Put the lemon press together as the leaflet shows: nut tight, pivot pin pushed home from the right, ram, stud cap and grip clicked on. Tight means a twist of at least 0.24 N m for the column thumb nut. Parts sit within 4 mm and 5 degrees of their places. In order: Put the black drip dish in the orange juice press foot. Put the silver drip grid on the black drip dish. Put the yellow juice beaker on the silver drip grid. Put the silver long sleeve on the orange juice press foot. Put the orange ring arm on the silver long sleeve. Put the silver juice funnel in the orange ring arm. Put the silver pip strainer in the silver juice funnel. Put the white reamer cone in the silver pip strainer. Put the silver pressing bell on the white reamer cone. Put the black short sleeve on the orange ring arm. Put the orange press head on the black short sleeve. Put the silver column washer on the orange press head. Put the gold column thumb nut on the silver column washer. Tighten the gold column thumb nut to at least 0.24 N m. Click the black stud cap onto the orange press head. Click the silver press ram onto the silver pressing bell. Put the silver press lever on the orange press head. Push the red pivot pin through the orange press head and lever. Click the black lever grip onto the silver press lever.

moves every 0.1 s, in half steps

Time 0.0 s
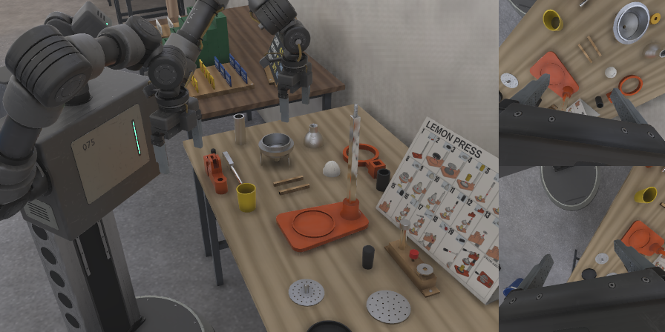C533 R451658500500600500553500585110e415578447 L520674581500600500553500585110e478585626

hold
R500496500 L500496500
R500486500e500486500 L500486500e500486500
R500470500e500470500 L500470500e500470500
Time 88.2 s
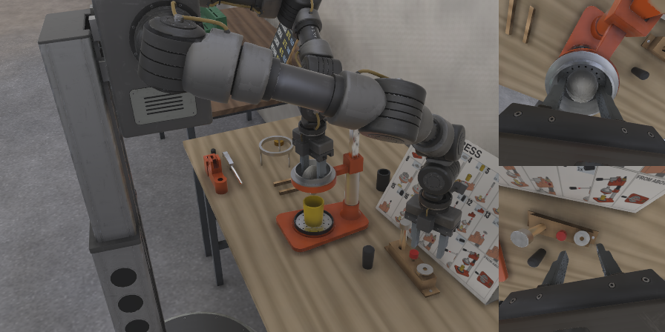C533 R589719483500600500575500433052e553610453 L528702539501600501555500417053e524603592

hold
L500504500500500500510
L500504500500500500509
hold
hold
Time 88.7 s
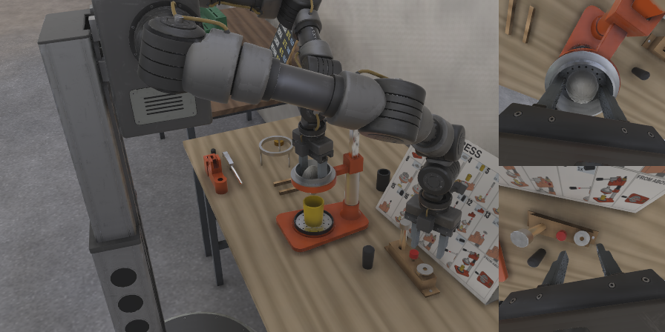C533 R589719483500600500575500434052e553610453 L528702539501600501555500417062e524603592

L500496500
L500486500
L500474500
L498456500
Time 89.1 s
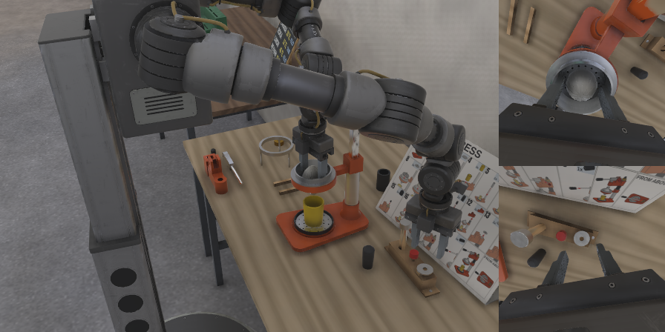C533 R589719483500600500575500433052e553610453 L528699539501600501555500417062e524601592

L498442502e508454511
L501440518500494500500e506448523
L503452540500486500496
L505478572500476500500
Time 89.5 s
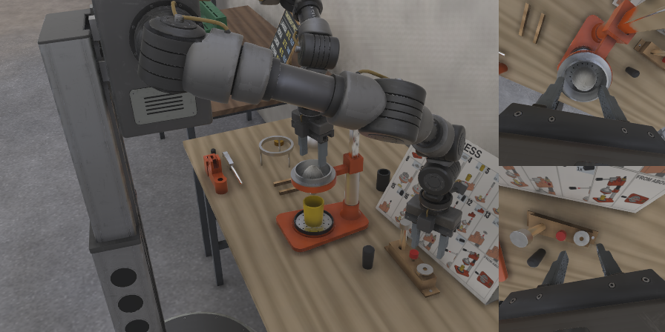C533 R589719483500600500575500434052e553610453 L528688543502600501559499419062e525592597

L509500598500468500500
L512512612498462500500
L512514612498462500500
L510514612500462500500
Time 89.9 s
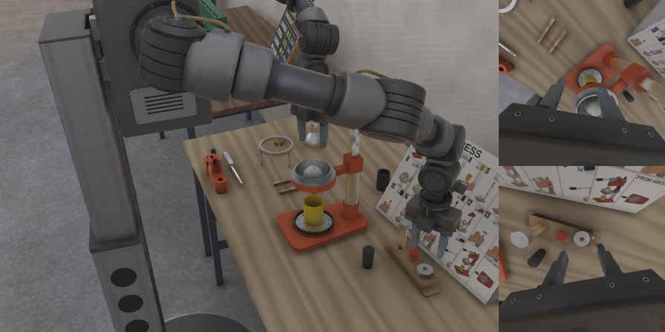C533 R589719483500600500575500434052e553610453 L530689565501600500577499437058e519593618

L509512608500462502500
L511514608500462502500e453500579
L513518607500462500500e454496571
L511522608500462500500
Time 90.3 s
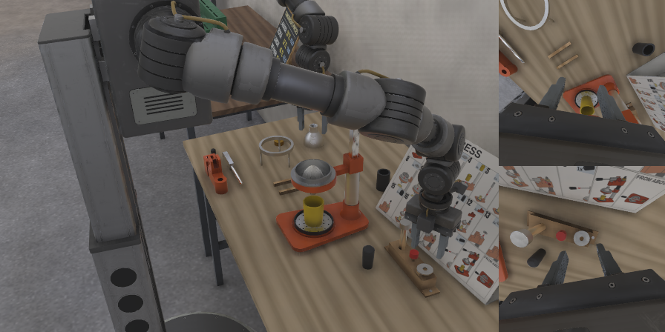C533 R589719483500600500575500433052e553610453 L533693588501600500592500461058e509593635

L509524606500464500500
L511528606500462500500
L512530603500462500500
L510534604500462500500
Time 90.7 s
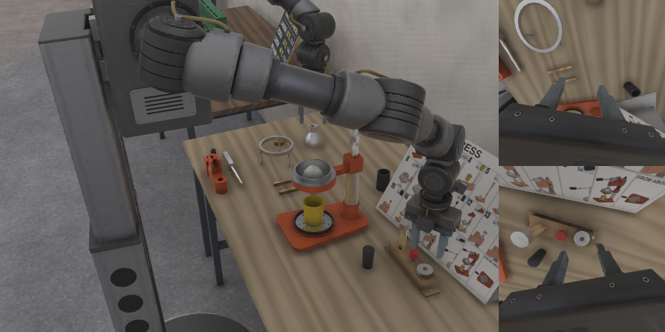C533 R589719483500600500575500433052e553610453 L535698610500600500599500487058e499595646

L510536602500464498500
L508538602500464500500
L510540602500462500500e482520511
L510540602502462500500e489520504
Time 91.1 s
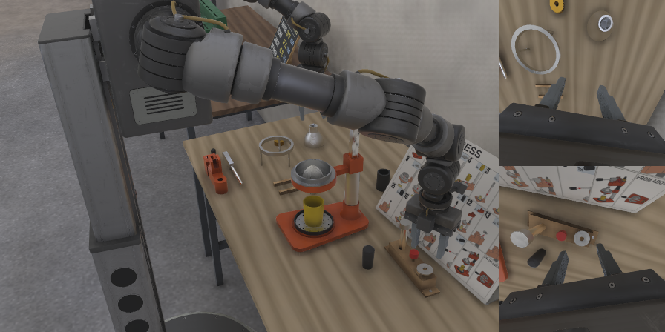C533 R589719483500600500575500433052e553610453 L537706631500600499599500514058e492599651

L512540601502462500500
L511540598500464500500
L510536590500466498500
L506526568502474498500
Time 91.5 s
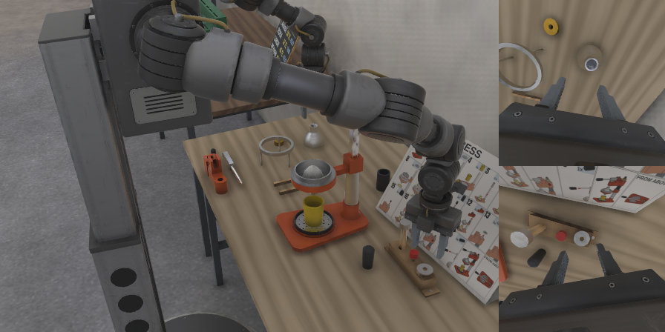C533 R589719483500600500575500434052e553610453 L539715652500600499592500540058e491606649

L504516544502484500500
L503508520
hold
hold
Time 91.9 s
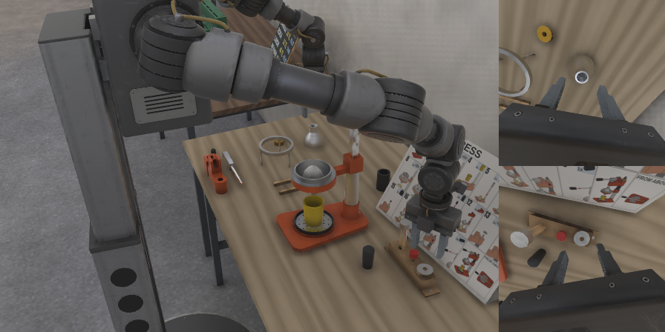C533 R589719483500600500575500433052e553610453 L540717658500600500589500546058e492609647

hold
L500508500
L500520500500498500500
L500538498
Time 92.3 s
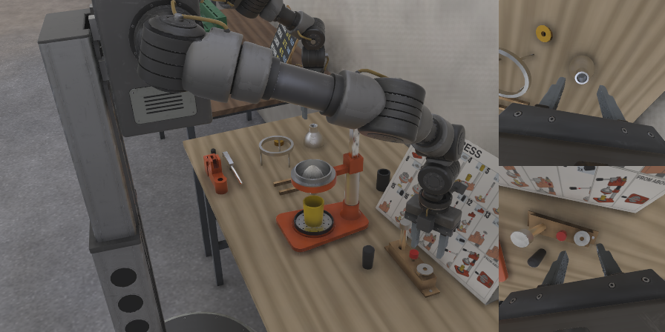C533 R589719483500600500575500433052e553610453 L540719658500600500589500546058e493610646

L502550498
L502552498
L502546498
L500534500
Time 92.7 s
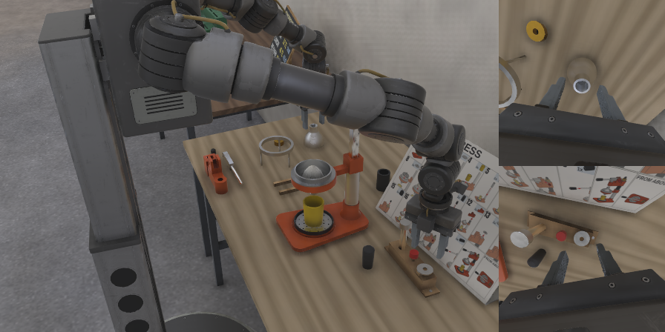C533 R589719483500600500575500434052e553610453 L540729657500600500588500547058e496619637

L500524500
hold
hold
hold
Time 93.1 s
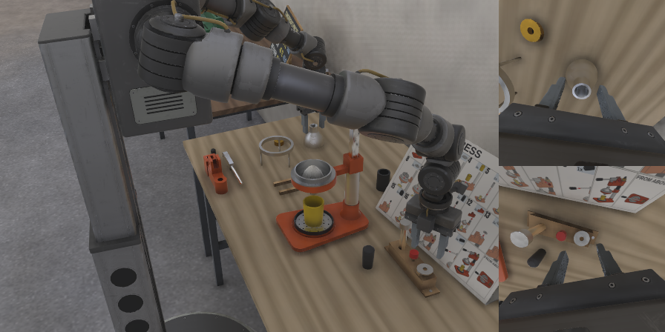C533 R589719483500600500575500433052e553610453 L540732657500600500588500547058e497623633

L500500500500500498460
L500500500500500498460
L500500500500500500460
L500500500500500500460
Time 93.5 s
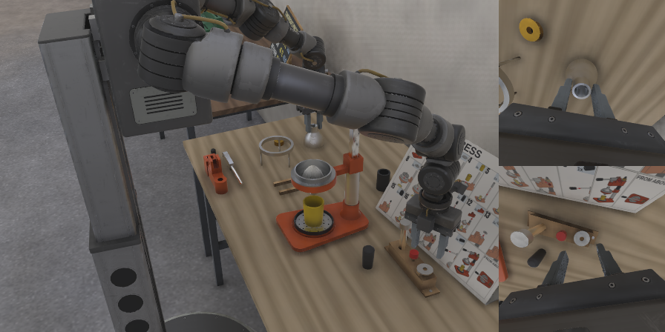C533 R589719483500600500575500433052e553610453 L540732657501600500588500547029e497623634

L500500500500500500471
hold
L500498500
L500490500
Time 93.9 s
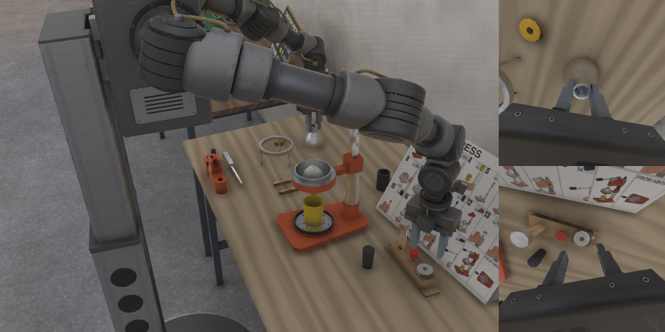C533 R589719483500600500575500433052e553610453 L540732657500600500588500547028e497623634

L500478500
L498464500
L500458498
L500470500
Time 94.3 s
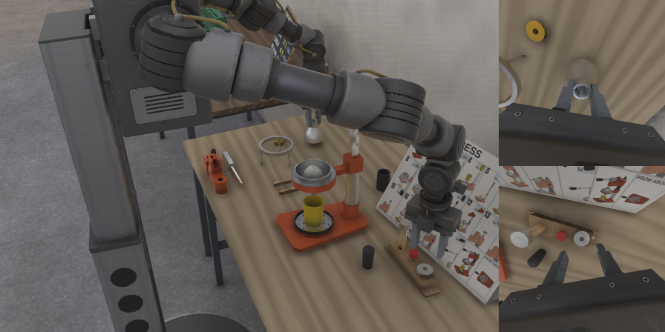C533 R589719483500600500575500433052e553610453 L540726657501600500588499547028e494617641

hold
hold
hold
L498492486500498500500
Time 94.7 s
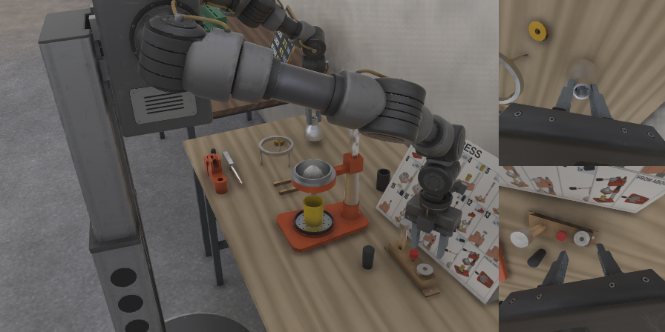C533 R589719483500600500575500433052e553610453 L540725657501600500588500547028e494616642

L495482470500494500500
L493466448500490500500e486464533
L493452426500488500500
L490444410500488500500
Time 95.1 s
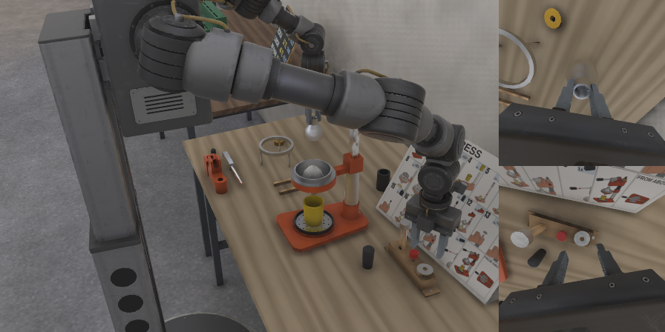C533 R589719483500600500575500434052e553610453 L539719647501600500585499552028e491609648

L489442404500486500500
L491442402498486500500
L491442402498486500500
L489442404500486500500
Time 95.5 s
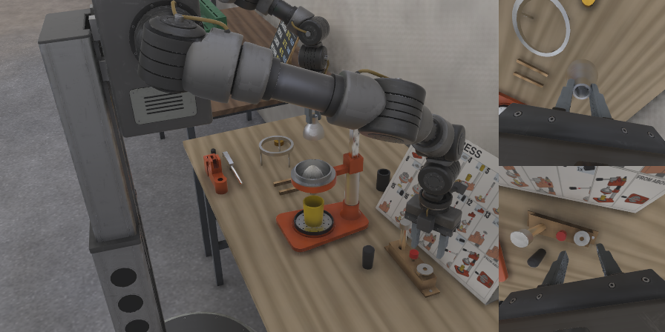C533 R589719483500600500575500433052e553610453 L537707628501600500580499560028e490604651

L489442404500484500500e524478488
L491442402498484502500e531478480
L491442402498486502500e538478473
L491444404500486500500e547466465
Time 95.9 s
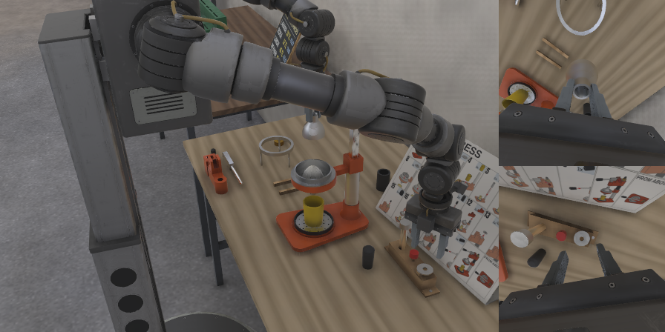C533 R589719483500600500575500433052e553610453 L535695608501600500573499569028e496600647

L491442404500486500500e555448458
L489442404500486502500e558444449
L489444404498484500500e559438441
L489446402498484500500e557438433
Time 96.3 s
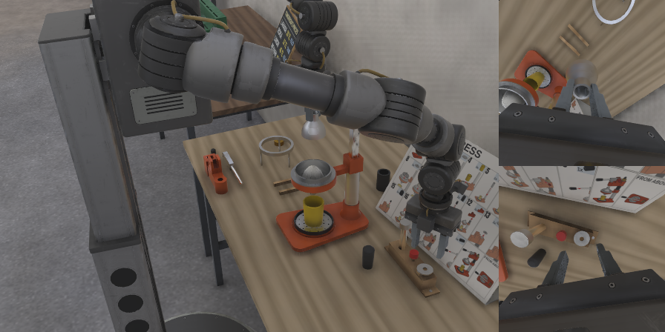C533 R589719483500600500575500434052e553610453 L533683588502600500565499576028e508589637

L489448402500484500500e554440427
Re500494502 L489460402500486500500e549462420
L488472399500486500500e547472412
L487488395498484500500e544476405
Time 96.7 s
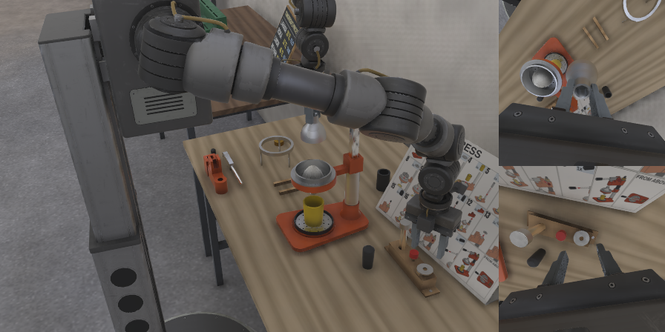C533 R589719483500600500575500433052e553609453 L530674567502600501556498583028e519579620

L490502396500484500500e539494400
L490510398500486500500e533514399
L489516402500488500500e524524406
L493512426498490500500e514518432
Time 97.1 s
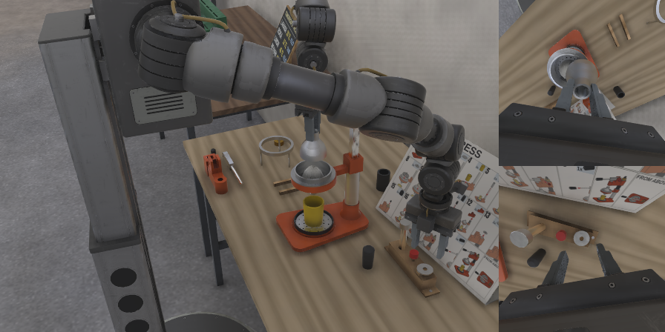C533 R589719483500600500575500433052e553609453 L528676546502600501547498588028e526581599

L494508454498494500500
L497502480
hold
hold
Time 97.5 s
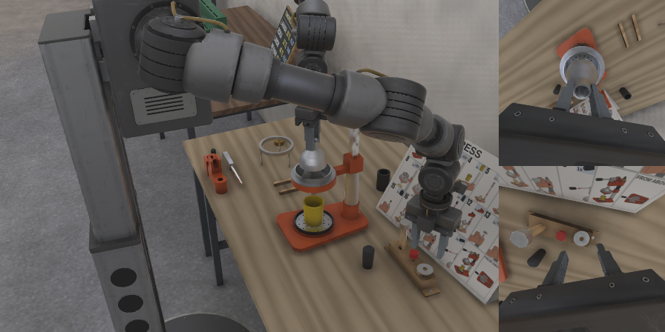C533 R589719483500600500575500433052e553609453 L528677539501600501545499589028e527582593

hold
L500504502
L502510502500498498500
L502526502
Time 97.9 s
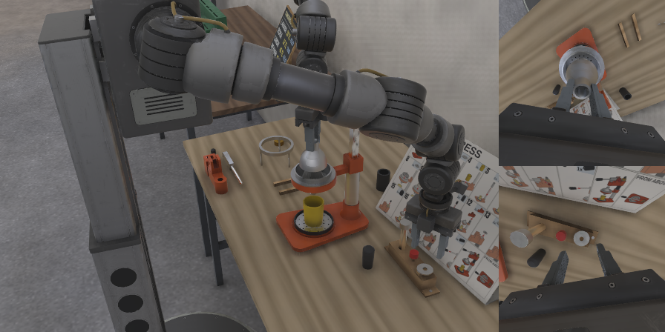C533 R589719483500600500575500433052e553609453 L528678540502600500545499590028e526583594

L500540502
L498548502
L500544500
L500534500
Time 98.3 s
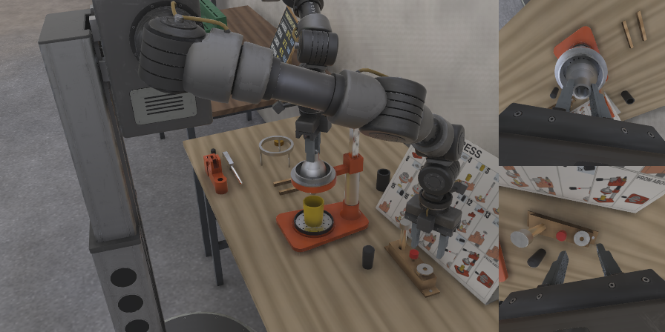C533 R589719483500600500575500434052e553609453 L528687540502600500544499590028e526590593

L500522500
L500508500
hold
hold
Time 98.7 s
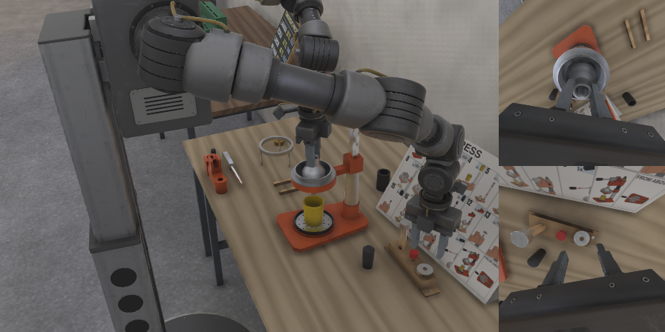C533 R589719483500600500575500433052e553609453 L528690540502600500544499590028e526593593

L500502500500500500518
hold
hold
hold
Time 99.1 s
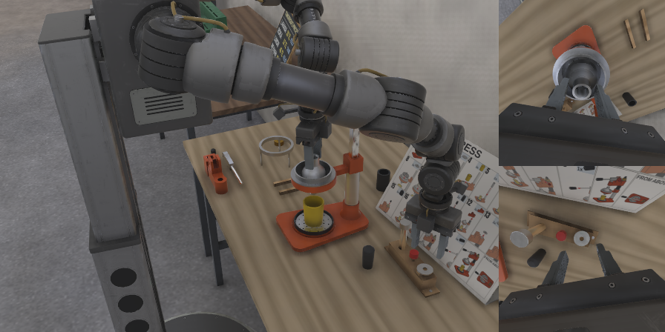C533 R589719483500600500575500433052e553609453 L528690540502600500544499590046e526593593

L498496500
L498476500
L500454502e505458503
L504436513501498496500
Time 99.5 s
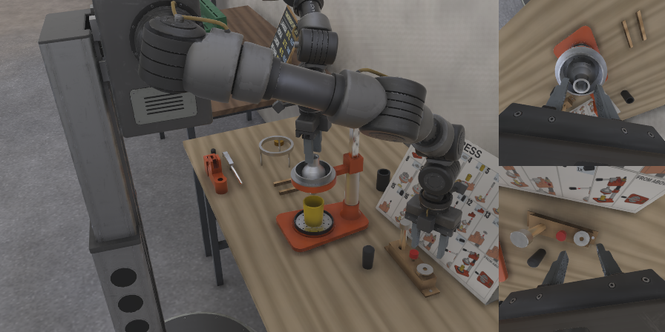C533 R589719483500600500575500433052e553609453 L528684540503600500544498590046e526589594

L510432531501496492520
L520436557500494486500
L530444578498492480500
L534452587498490476500
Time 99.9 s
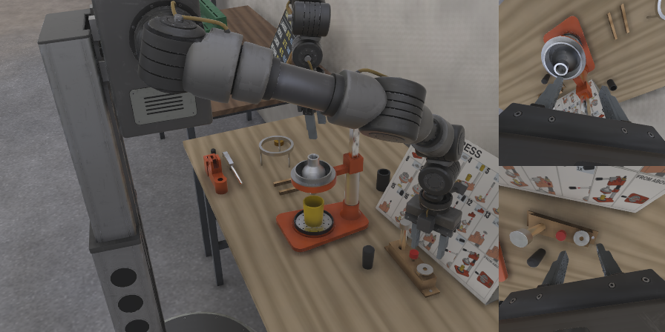C533 R589719483500600500575500433052e553609453 L533671553515599500539494592066e524578605

L536458587496490476500
L536472579496488476500
L538488566496488476500e469496568
L540510554496490476500e475516555
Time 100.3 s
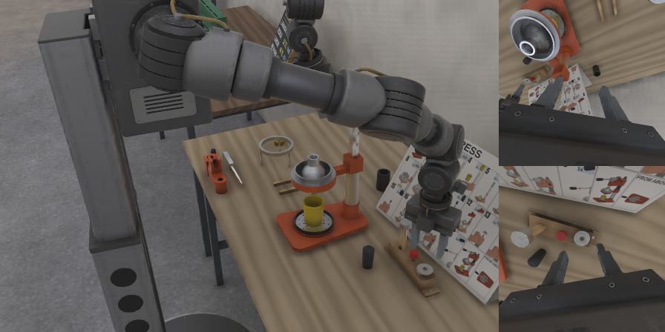C533 R589719483500600500575500433052e553609453 L541666568532595499530491595066e518574622

L543530549495490474500e473536554
L543554537495490474500
L548568528495490474500
L548584520494492475500
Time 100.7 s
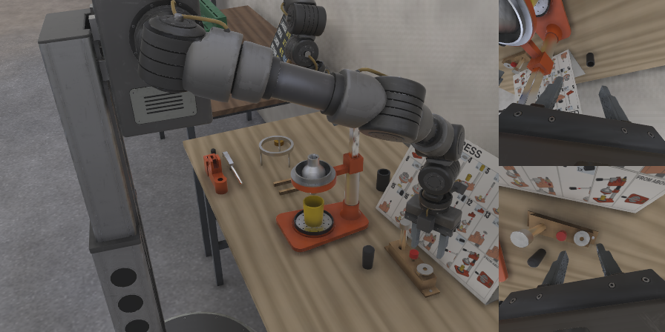C533 R589719483500600500575500433052e553609453 L550678576548588499521490597066e512585631

L548590518492492475500e463592531
L548594518492490475500e463590523
L548592516494492475500e467586510
L548592516494492475500e473582497
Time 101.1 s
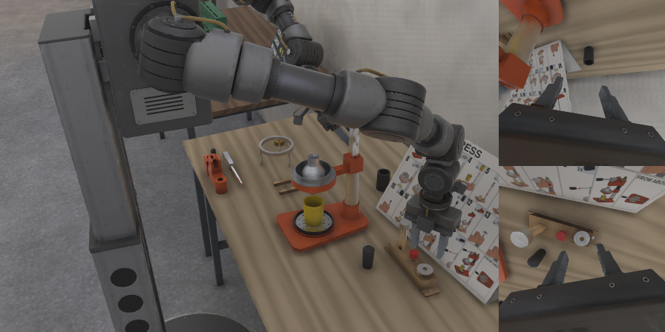C533 R589719483500600500575500433052e553609453 L560698579562578498514491599066e505604635

L549592514491492473500e471586487
L549592514489494473500e468596477
L547590514489494473500e464604468
L543586515492494475500e470598455
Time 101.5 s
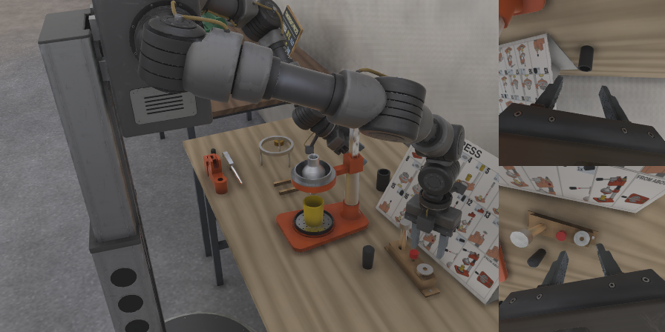C533 R589719483500600500575500434052e553609453 L570717583575566498506496600066e499623631

L541576511492496477500e478584443
L531556505493498481500e485562448
L518536501494498489500e491540461
L508518499497498494500
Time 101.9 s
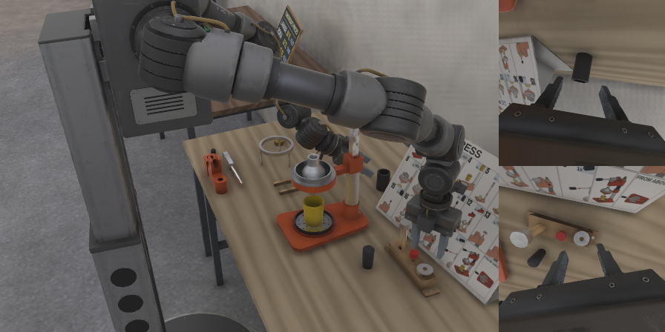C533 R589719483500600500575500433052e553609453 L576728585581558497504500600066e495636621

hold
hold
L500500498
hold
hold
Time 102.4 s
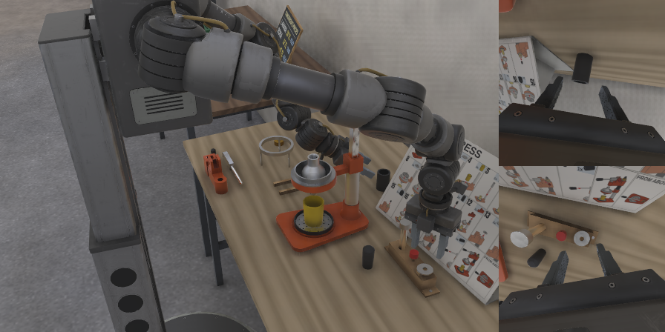C533 R589719483500600500575500433052e553609453 L576728585582557497504500600066e495637620

L508504499
L516512499
L530522497
L540530495
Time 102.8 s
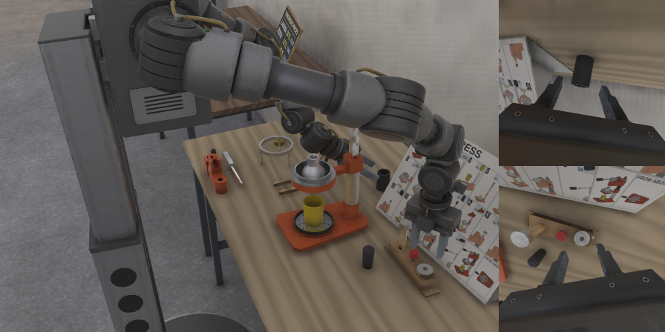C533 R589719483500600500575500434052e553609453 L581731585582557497504500600066e496640616

L544530496
L538526495
L528518497
L518512499
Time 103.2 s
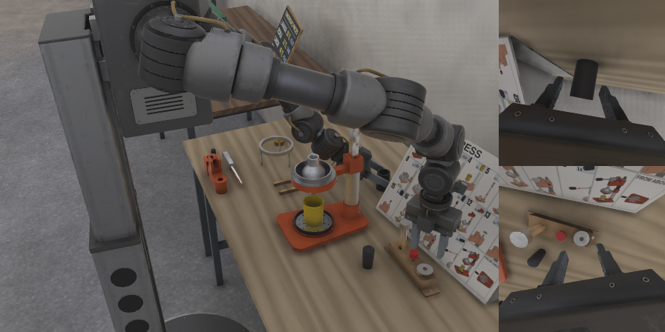C533 R589719483500600500575500433052e553609453 L588736584582557497504500600066e496645603

L508506501
hold
L500500500
L500500502500500498460
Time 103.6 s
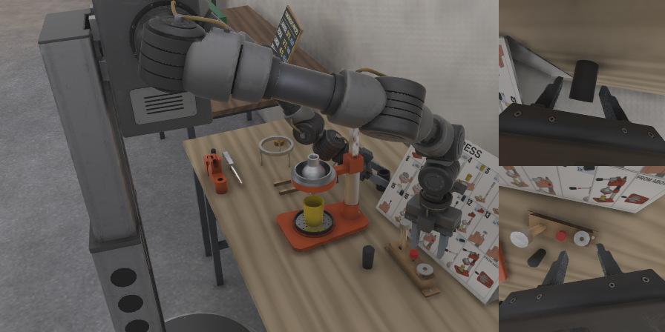C533 R589719483500600500575500433052e553609453 L589737584582557497504500600066e496646600

L500500500500502498460
L500500498500502500460
L500498500
hold
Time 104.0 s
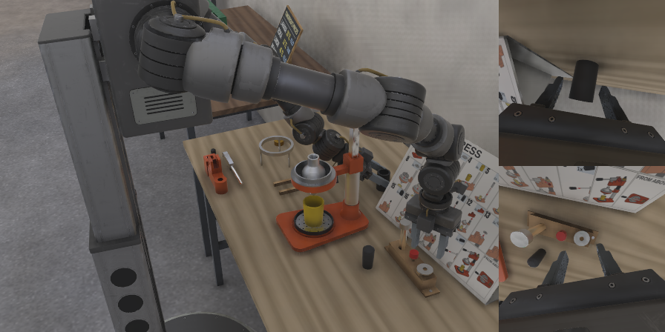C533 R589719483500600500575500433052e553609453 L589737584582557496504500600066e496647600

hold
L500500500500500500460
L500500500500500500460
L500500498500500500490
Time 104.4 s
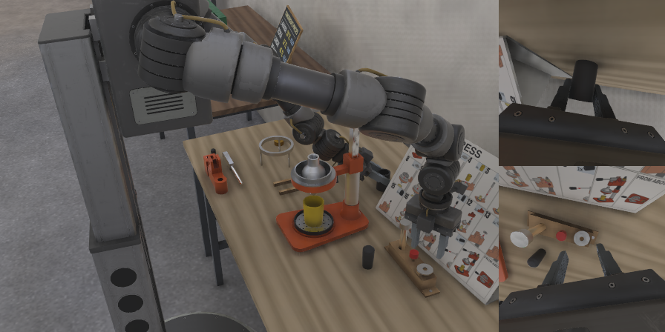C533 R589719483500600500575500433052e553609453 L589737584582557496504500600037e496647600

L500500498500500500490
L500498500500500500490
L500490500
L500478502
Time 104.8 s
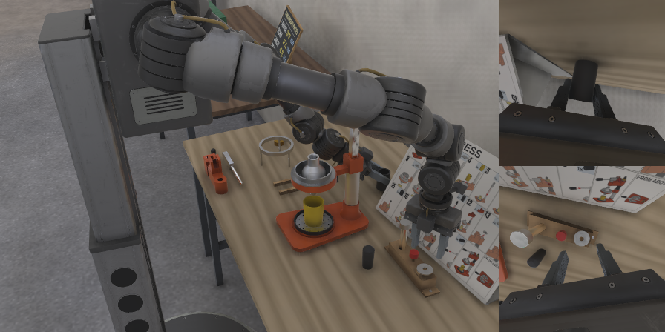C533 R589719483500600500575500433052e553609453 L589735584582557496504500600037e496646601

L500466502
L500460502e519462547
L500470500
hold
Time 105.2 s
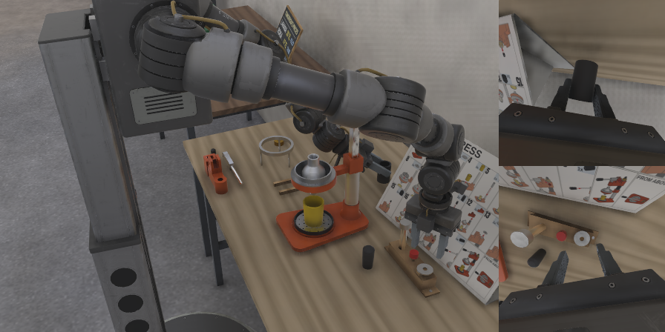C533 R589719483500600500575500433052e553609453 L589729584582557496505500600037e499640610

hold
hold
hold
hold
L495486495
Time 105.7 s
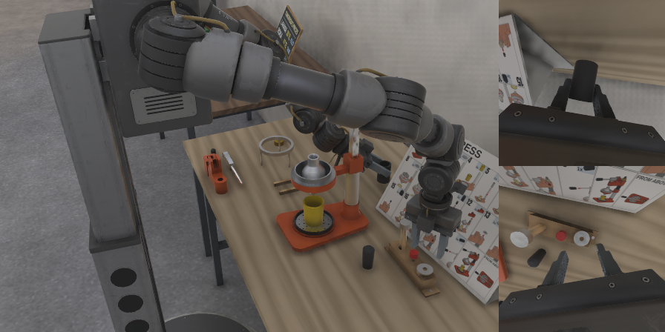C533 R589719483500600500575500433052e553609453 L589729584582557496504500600037e499640610

L492468489500502500500
L487438482500508502500
L480416477500510502500e516432568
L475398472500512502500e516422570
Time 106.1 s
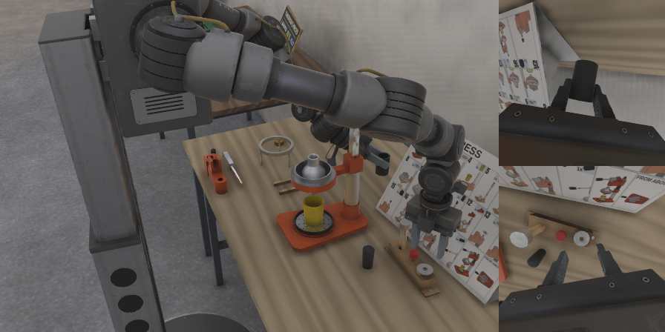C533 R589719483500600500575500433052e553609453 L586718581581558493508500600037e501630620

L474396468500512502500e511424563
L474394468500512502500e508426555
L474392468500512500500e506428548
L474390468500514500500e504428544
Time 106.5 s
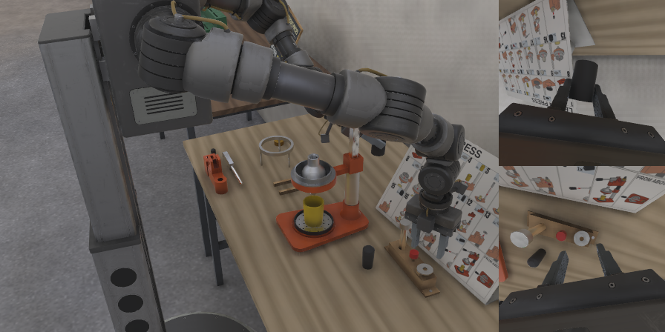C533 R589719483500600500575500433052e553609453 L580696574580558487517500599037e503615632

L474392468500514500500e503430538
L474394468498512502500e502432532
L474394468498512502500e503432526
L474392468500512500500e504428522
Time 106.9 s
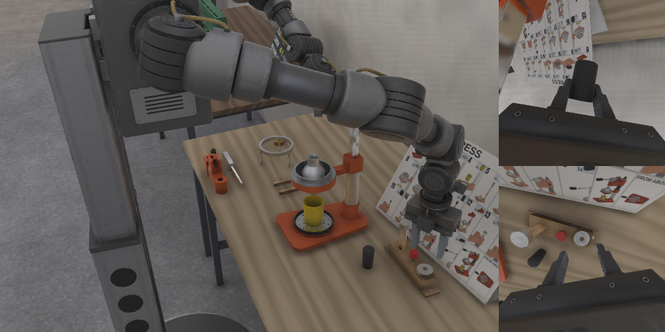C533 R589719483500600500575500434052e553609453 L574671567578559478527500596037e504597640

L474392468500512500500e505428515
L474392466500512500500e508424509
L474394466500514500500e511414502
L474398468500512498500e511412496
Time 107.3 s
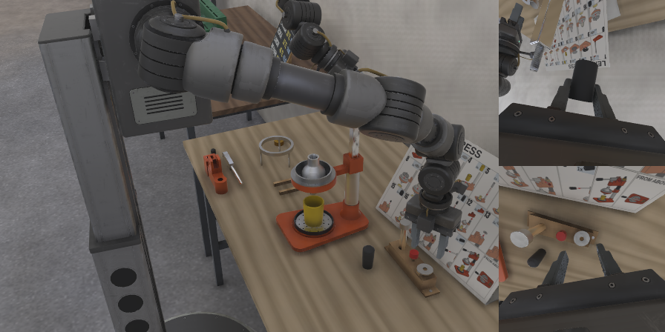C533 R589719483500600500575500433052e553609453 L569651561576558472534500594037e505585641

L471408464500512500500
L464450456500512500500
L456494449500512498500
L461522454500508498500
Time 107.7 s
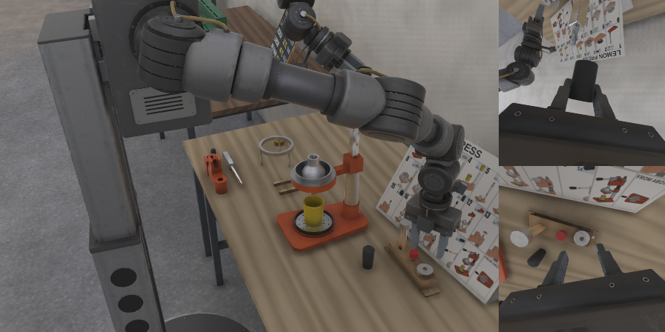C533 R589719483500600500575500433052e553609453 L562640552574558466542500591037e507576639

L471526464498506500500
L484516480498504500500
L493506493
hold
